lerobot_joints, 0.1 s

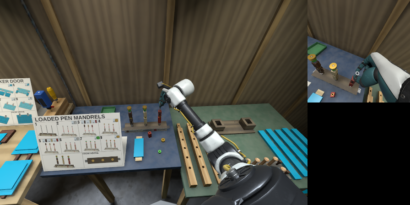R joints 16 37 99 32 -72 43, 538 -408 1021, 18 33 -93, 87 -49 0, 2, tips 15 33 124, 16 57 125, 7 44 69, -10 41 61, -21 40 55. Torso joints 447. Base. Head -33 41. Camera 62 -51 1557, 63 -41 -66, -55 -84 0
{"j1.pos": 16.1, "j2.pos": 36.7, "j3.pos": 99.4, "j4.pos": 32.2, "j5.pos": -71.7, "j6.pos": 42.7, "grip.pos": 2, "thumb_x.pos": 15.2, "thumb_y.pos": 33.3, "thumb_z.pos": 124.3, "index_x.pos": 15.9, "index_y.pos": 56.8, "index_z.pos": 125.5, "middle_x.pos": 6.7, "middle_y.pos": 43.7, "middle_z.pos": 68.6, "ring_x.pos": -10.3, "ring_y.pos": 40.9, "ring_z.pos": 60.8, "little_x.pos": -21.4, "little_y.pos": 40.2, "little_z.pos": 55.3, "t1.pos": 446.9, "forward.pos": 0.0, "left.pos": 0.0, "turn_left.pos": 0.0, "pan.pos": -33.2, "tilt.pos": 41.5}

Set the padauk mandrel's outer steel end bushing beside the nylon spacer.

{"j1.pos": 14.4, "j2.pos": 37.9, "j3.pos": 101.7, "j4.pos": 32.6, "j5.pos": -71.9, "j6.pos": 44.3, "grip.pos": 0, "thumb_x.pos": 15.9, "thumb_y.pos": 38.2, "thumb_z.pos": 122.7, "index_x.pos": 16.0, "index_y.pos": 52.8, "index_z.pos": 124.2, "middle_x.pos": 6.6, "middle_y.pos": 43.6, "middle_z.pos": 69.2, "ring_x.pos": -10.5, "ring_y.pos": 41.1, "ring_z.pos": 60.5, "little_x.pos": -21.0, "little_y.pos": 40.1, "little_z.pos": 55.2, "t1.pos": 446.9, "forward.pos": 0.0, "left.pos": 0.0, "turn_left.pos": 0.0, "pan.pos": -33.1, "tilt.pos": 41.5}
